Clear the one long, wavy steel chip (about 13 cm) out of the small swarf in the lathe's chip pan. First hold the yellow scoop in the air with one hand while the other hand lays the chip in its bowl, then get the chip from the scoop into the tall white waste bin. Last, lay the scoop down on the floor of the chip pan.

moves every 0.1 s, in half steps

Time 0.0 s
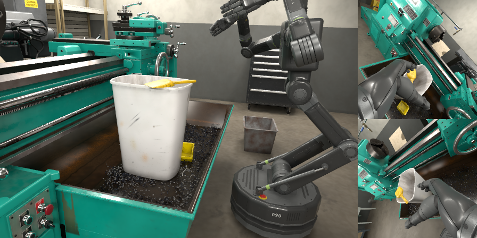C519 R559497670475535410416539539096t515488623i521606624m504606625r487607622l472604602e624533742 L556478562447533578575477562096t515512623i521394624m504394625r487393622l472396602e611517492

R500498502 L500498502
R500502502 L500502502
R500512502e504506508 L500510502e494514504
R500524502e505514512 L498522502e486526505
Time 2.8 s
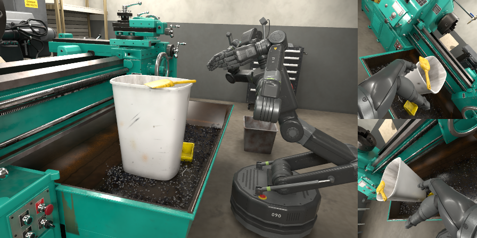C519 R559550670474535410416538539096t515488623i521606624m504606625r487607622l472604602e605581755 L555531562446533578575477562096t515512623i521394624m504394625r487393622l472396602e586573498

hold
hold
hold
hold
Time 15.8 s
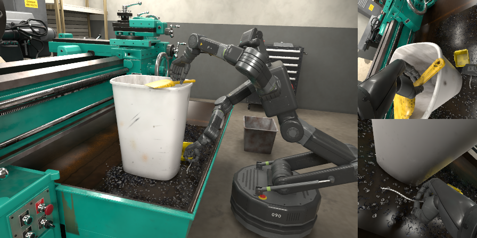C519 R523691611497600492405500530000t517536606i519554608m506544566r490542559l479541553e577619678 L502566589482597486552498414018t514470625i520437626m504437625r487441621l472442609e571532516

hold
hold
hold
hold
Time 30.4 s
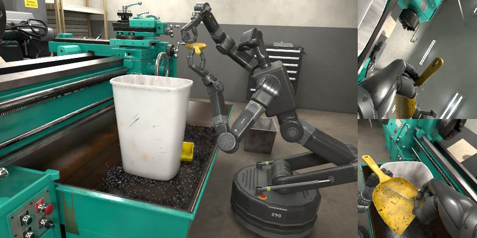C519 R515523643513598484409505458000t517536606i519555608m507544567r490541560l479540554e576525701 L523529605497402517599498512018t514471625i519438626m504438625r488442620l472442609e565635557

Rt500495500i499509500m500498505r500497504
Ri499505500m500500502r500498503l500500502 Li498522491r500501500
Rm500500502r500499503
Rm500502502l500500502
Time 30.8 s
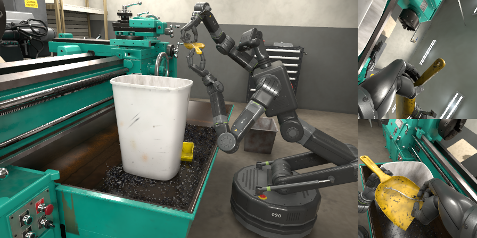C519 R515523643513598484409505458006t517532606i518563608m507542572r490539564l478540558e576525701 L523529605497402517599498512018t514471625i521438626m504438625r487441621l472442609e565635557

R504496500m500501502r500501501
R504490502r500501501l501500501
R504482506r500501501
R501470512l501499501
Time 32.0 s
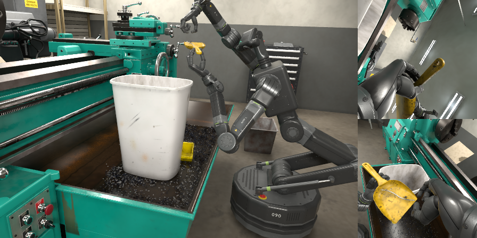C519 R515510648513598484409506458007t517531606i518563608m507543574r490540566l479539560e582514689 L523529605497402517599499512018t514471625i521438626m504438625r487441621l472442609e566635557

hold
hold
hold
hold
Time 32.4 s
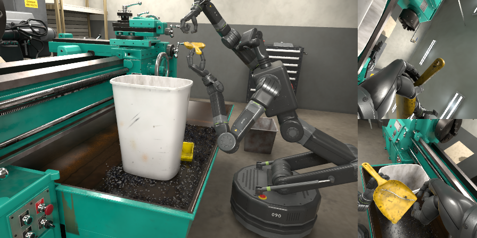C519 R514510648513598484409505458007t517531606i518563608m507543574r490540566l479539560e582514689 L523529605497402517599498512018t514471625i521438626m504438625r487441621l472442609e565635557

R504498502
hold
L502496500
R506498508500500502500 L500494492
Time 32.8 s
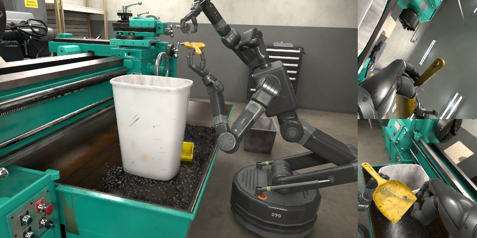C519 R514510648513598484409505458007t517531606i518563608m507543574r490540566l479539560e582514689 L523529605496402517599498512018t514471625i521438626m504438625r487441621l472442609e565635557

R509498517500500504500t500497500i500502500 L499490482500498500500
R514500533498500508500t499492500i499508500 L494488466498494500500
R519502549495500510500t499491499i498511500 L487486449498494500500
R524504566495500514500t499491500i499509500 L482486433498492500500
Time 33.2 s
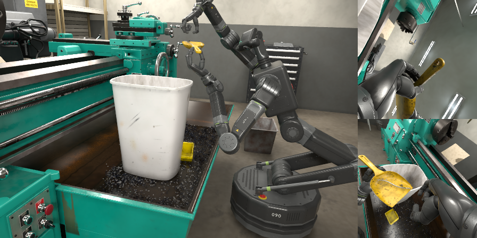C519 R516510653509598483409501458014t517526606i517568608m507543574r490540566l479539560e582517702 L521527599496402518599498514018t514471625i521438626m504438625r487441621l472442609e566632550

R528504574495500516500 L481488423498490500500
R529504576495500518500 L483490423498492500500
R528504574495500518500 L483494423498492500500
R524504564495500514500 L481500423498490498500
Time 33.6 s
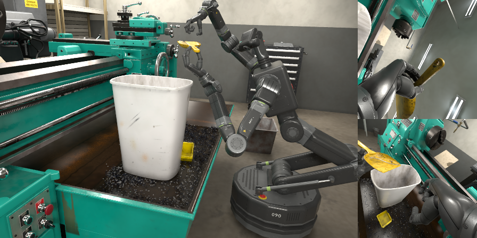C519 R521512670495598479410487459024t516520606i516574608m507543574r490540566l479539560e587524724 L516526581495402520598499521018t514471625i521438626m504438625r487441621l472442609e571629536

R521504555497500512500 L479506419498490498500
R516502539498500508500 L479512417498490500500
R511500525498500504500 L481516419500490500500
R507498512 L479522421500490500500
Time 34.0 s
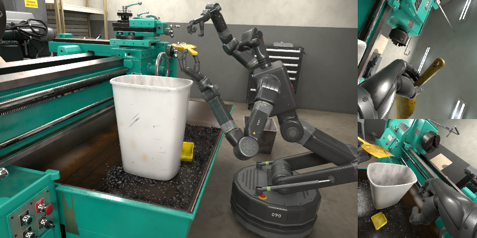C519 R523513678489597477411481460024t516520606i516574608m507543574r490540566l479539560e591528733 L512528565493403521596499527018t514471625i521438626m504438625r487441621l472442609e581629529

R504498504500498502500 L482524427498492500500
L484526441494492500500
L485526453488492499500
L486522473480492497500
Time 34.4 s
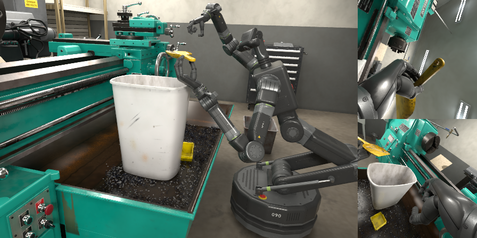C519 R524513679488597477411479459024t516520606i516574608m507543574r490540566l479539560e592529733 L507535550491404526594500534018t514471625i521438626m504438625r487441621l472442609e587635533

L486514493472494496500
L488510507466496496500
L487510513462496496500
L487510517460496496500
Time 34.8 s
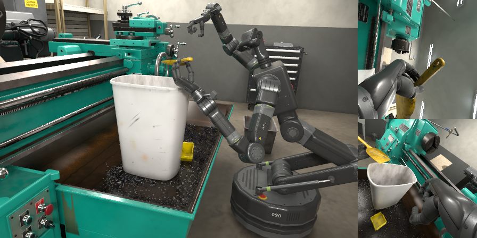C519 R524513679488597477411480459024t516520606i516574608m507543574r490540566l479539560e592529733 L504538551486413547593505537018t514471625i521438626m504438625r487441621l472442609e588637535

L487508519460496496500
L487506517460498496500
L489506517462498496500
L487506517460496496500
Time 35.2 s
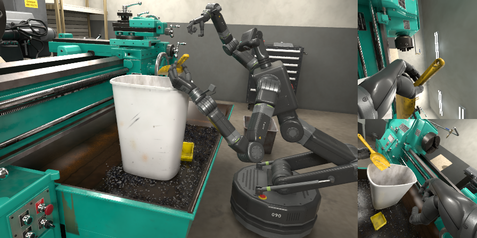C519 R524513679488597477411480459024t516520606i516574608m507543574r490540566l479539560e592529733 L500541555482431570593512536018t514471625i521438626m504438625r487441621l472442609e586634532

L487506519460496496500t506466486i499523490m500509496
L489504517464498496500
L491504515470498498500
L493502512476498499500
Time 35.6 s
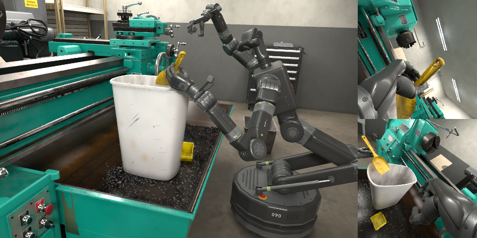C519 R524513679488597477411480459024t516520606i516574608m507543574r490540566l479539560e592529733 L497544559479450584592518534018t515471625i521438626m504438625r488442621l472442609e586628524

L497500510484498499500t505466486r500499501
L500498506492498500500
hold
hold
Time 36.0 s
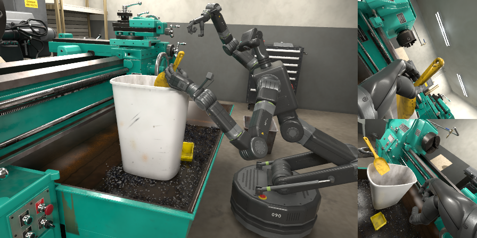C519 R524513679488597477411480459024t516520606i516574608m507543574r490540566l479539560e592529733 L496545560477459588592520533018t515471625i521438626m503438625r488442621l472442609e585625522

Lr500501500
hold
hold
hold
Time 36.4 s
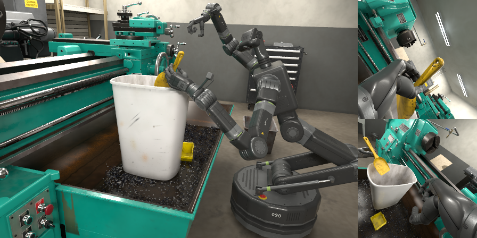C519 R524513679489597477411480459024t516520606i516574608m507543574r490540566l479539560e592529733 L496545560477459588592520533018t515471625i521438626m503438625r487442621l472442609e586625522

hold
hold
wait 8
L502482494498498504500
L501464486493496510500
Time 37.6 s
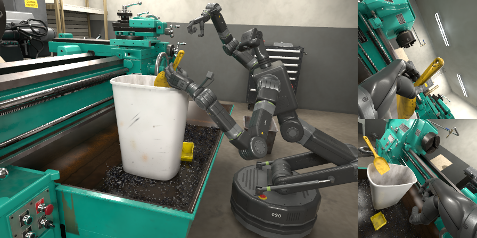C519 R524513679489597477411480459024t516520606i516574608m507543574r490540566l479539560e592529733 L496543559477460589591523534018t515471625i521438626m503438625r487442621l472442609e585625521

L498442474489492517500
L494428464485490523500
L495420452476488529500
L495428448470486530500
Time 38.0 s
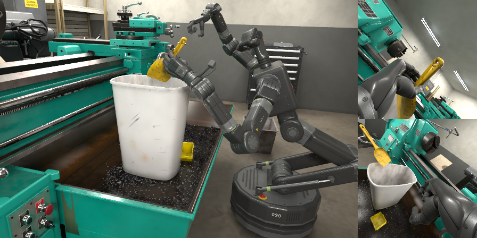C519 R524513679488597477411480459024t516520606i516574608m507543574r490540566l479539560e592529733 L495529551477469592583543536018t515471625i521438626m503438625r487442621l472442609e575618521

L495448450464486530500
L497478456460486526500t504466486
L498514466457488519500
L498540474455492515500
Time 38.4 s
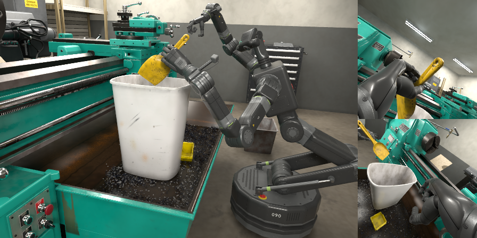C519 R524513679488597477411480459024t516520606i516574608m507543574r490540566l479539560e592529733 L493527542472490596572564528018t515471625i521438626m503438625r487442621l472442609e568610519

L499562484455496511500
L498576492457498507500
L498592496456498503500
L500606500454500501500e525510489
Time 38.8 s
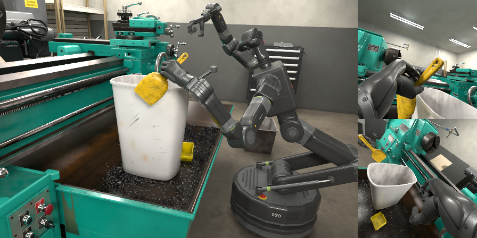C519 R524513679489597477411480459024t516520606i516574608m507543574r490540566l479539560e592529733 L492545540470520593567574506018t514471625i521438626m503438625r487442621l472442609e571610518

L502610504456504501500e525514491
L502610506460504502500e522516497
L499612510462506500500
L499608510462506500500
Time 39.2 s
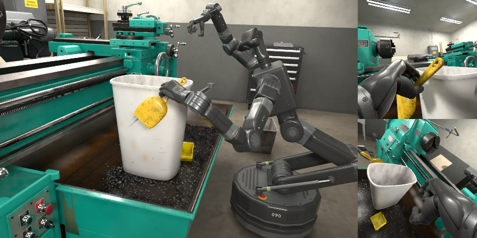C519 R524512679488597477411480459024t516520606i516574608m507543574r490540566l479539560e592529733 L492574540473550583567571479018t514471625i521438626m503438625r487442621l472442609e576614517

L499612510462506500500
L497616512462508500500
L497618512462508500500
L497614512462508500500
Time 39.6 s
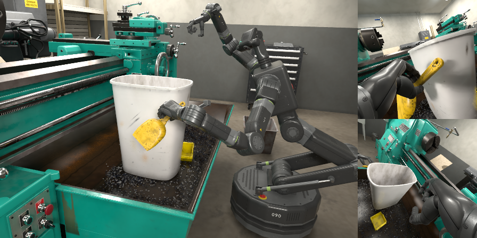C519 R524513679489597477411480459024t516520606i516574608m507543574r490540566l479539560e592529733 L491600542477571567566562457018t514471625i521438626m503438625r487442621l472442609e580618518

L499616512462508502500
L499616514462510502500
L497616514462510502500
L495610512464510502500
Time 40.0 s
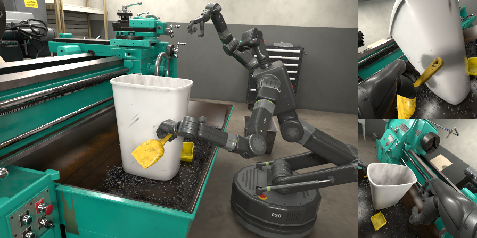C519 R524513679488597477411480459024t516520606i516574608m507543574r490540566l479539560e592529733 L491623544481585549562549439018t514471625i521438626m503438625r487442621l472442609e583621519

L495614512462510504500
L495618512460510506500
L493620510458510505500
L493622510457512507500
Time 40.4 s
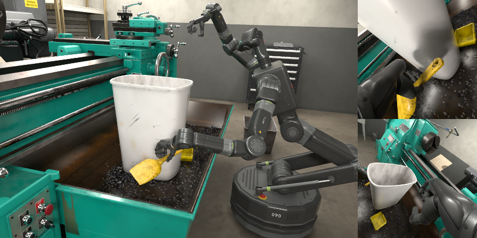C519 R524513679488597477411480459024t516520606i516574608m507543574r490540566l479539560e592529733 L489654545481596520554527420018t514471625i521438626m503438625r487442621l472442609e584624522

L492614507457512509500
L492606506459510510500
L492596502463508510500
L494590502469506510500
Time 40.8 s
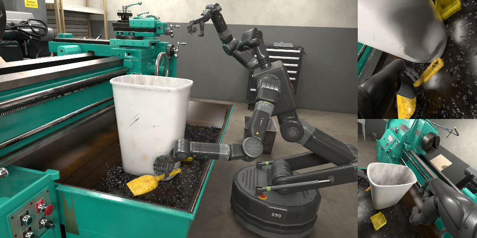C519 R524513679488597477411480459024t516520606i516574608m507543574r490540566l479539560e592529733 L487675545476597496548508412018t514471625i521438626m503438625r487442621l472442609e584628526

L496576502480504507500
L498564502490502503500
L500548500496502502500
L502538502
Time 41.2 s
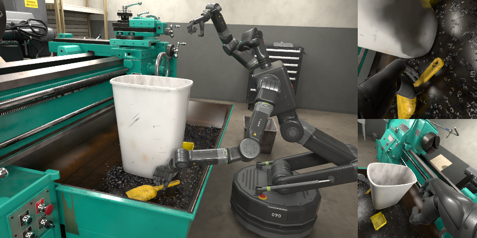C519 R524513679488597477411480459024t516520606i516574608m507543574r490540566l479539560e592529733 L486691544473596487545500411018t514471625i521438626m503438625r487442621l472442609e583631530

L502526500
L502514500
L502506500
L500504500
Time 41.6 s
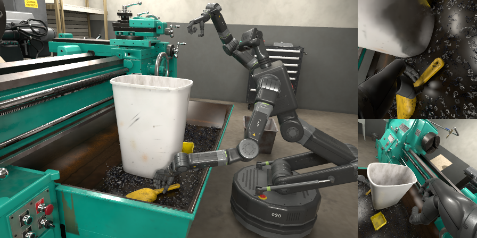C519 R524513679488597477411480459024t516520606i516574608m507543574r490540566l479539560e592529733 L486695544473595487545501411018t514471625i521438626m503438625r487442621l472442609e582632532

hold
hold
hold
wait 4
Lt502479493i500514495m501505498
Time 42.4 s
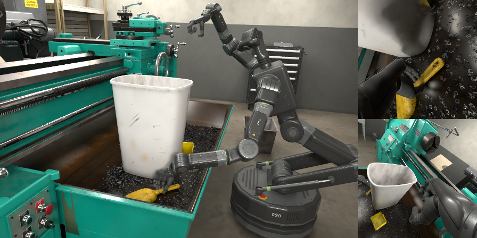C519 R524513679489597477411480459024t516520606i516574608m507543574r490540566l479539560e592529733 L486695544473595487545501411018t514471625i521438626m503438625r487442621l472442609e582632532

Lt500496499i500503499m500501499
Lt500501500i500499500m500499500r500499500l500499500
Lt500501500i499499500m500499500r500498500l500498500
Lt500501500i500498500m500498500r500497500l500497500
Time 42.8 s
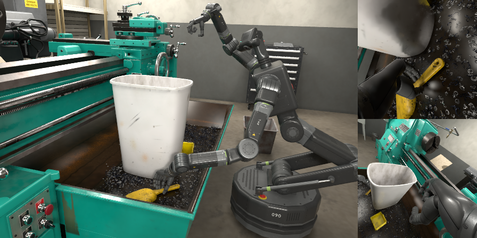C519 R524513679489597477411480459024t516520606i516574608m507543574r490540566l479539560e592529733 L486695544473595487545501411022t514473625i521436626m504436625r487441621l472441609e582632532

Lt500502500i500498500m500497500r500496500l500497500
Lt500506499i500493499m500493500r500490500l500490500
Lt501506499i500493499m500493500r500490500l500488500
Lt501503499i500495499m500496500r500492501l501491500
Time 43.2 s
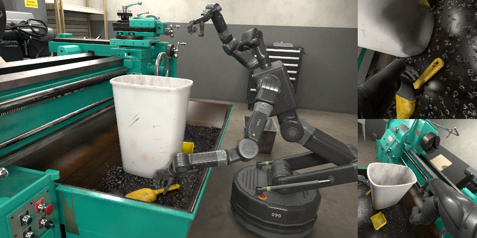C519 R524513679488597477411480459024t516520606i516574608m507543574r490540566l479539560e592529733 L486695544473596487545501411033t514478624i521430625m504430625r487432621l472431610e582632532

Lt501500500l501495500
L502492500t500503500i500496500m500496500r500495500l500494500
L502486500t500505500i500495500m500494500r500494500l500493500
L502478500
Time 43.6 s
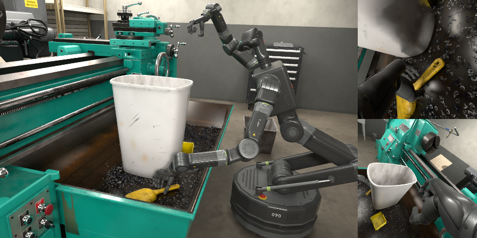C519 R524513679489597477411480459024t516520606i516574608m507543574r490540566l479539560e592529733 L486694544473596487545501411040t515481624i521425625m504425625r487425621l472423610e582632532

L500466500
L502450502
L508436502
L514424503t500503500i500497500m500498500r500497500l500497500
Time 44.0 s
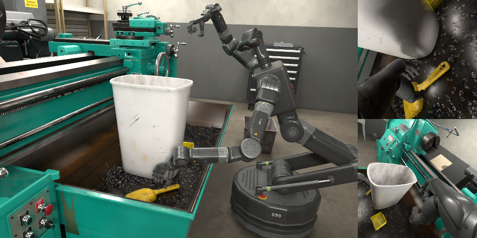C519 R524513679489597477411480459024t516520606i516574608m507543574r490540566l479539560e592529733 L486685544473595487545501411045t515483624i521423625m504423625r487423622l473421610e584630528

L522414505
L526412506
L526418506
L520434505
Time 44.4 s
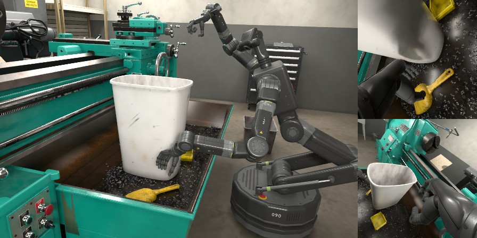C519 R524513679488597477411480459024t516520606i516574608m507543574r490540566l479539560e592529733 L491667545473595487545501411050t515486624i521421625m504421625r487420622l473418610e589626521

L514452505
L510470503
L506484502
hold
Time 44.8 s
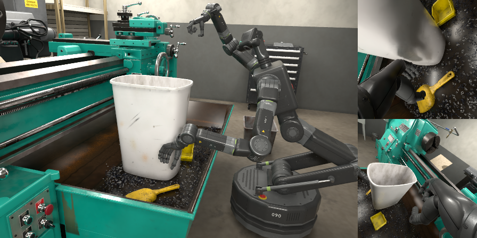C519 R524513679489597477411480459024t516520606i516574608m507543574r490540566l479539560e592529733 L493660546473595487545501411050t515486624i521421625m504421625r487420622l473418610e590624518

hold
hold
hold
hold
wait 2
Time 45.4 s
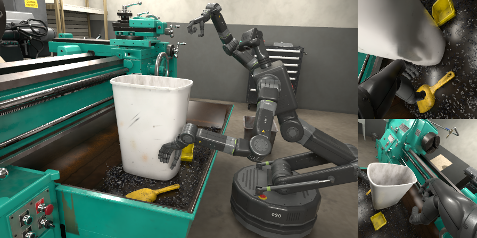C519 R524513679488597477411480459024t516520606i516574608m507543574r490540566l479539560e592529733 L493660546473596487545501411050t515486624i521421625m504421625r487420622l473418610e590623518

hold
hold
hold
hold
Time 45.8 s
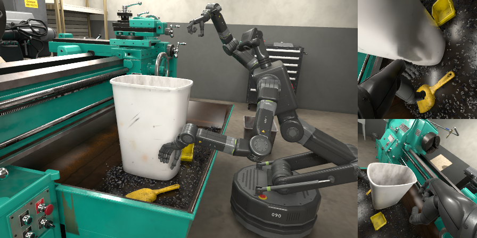C519 R524513679488597477411480459024t516520606i516574608m507543574r490540566l479539560e592529733 L493660546473596487545501411050t515486624i521421625m504421625r487420622l473418610e590623518

hold
hold
hold
hold
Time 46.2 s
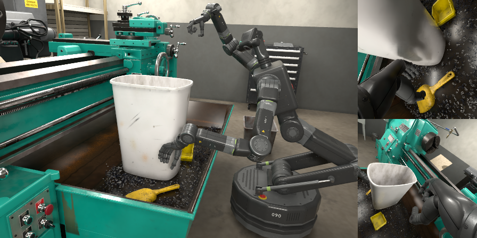C519 R524513679488597477411480459024t516520606i516574608m507543574r490540566l479539560e592529733 L493660546473596487545501411050t515486624i521421625m504421625r487420622l473418610e590623518

done
